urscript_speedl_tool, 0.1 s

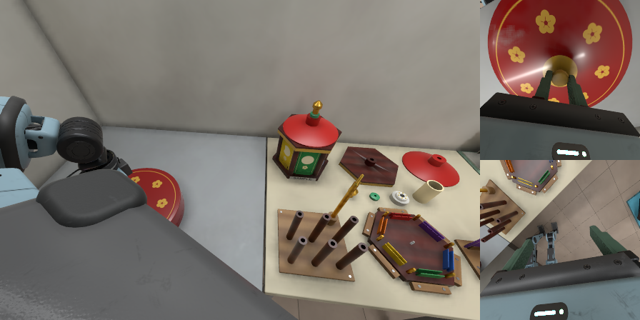R 402 258 -5, 0 100 1, 83 1 -56, 110. L -313 454 292, 0 100 0, -78 0 63, 30. Base. Head 34 46. Camera 540, 0 72 69, 100 0 0

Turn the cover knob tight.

speedl(in_tool([0.000, 0.000, 0.000, 0.00, 0.00, 0.00]), a=5) # right
rq_move(0) # right
speedl(in_tool([0.000, 0.000, 0.000, 0.00, 0.00, 0.22]), a=5) # left
rq_move(157) # left
set_base([0.000, 0.000, 0.00])
set_head([0.00, 0.00])
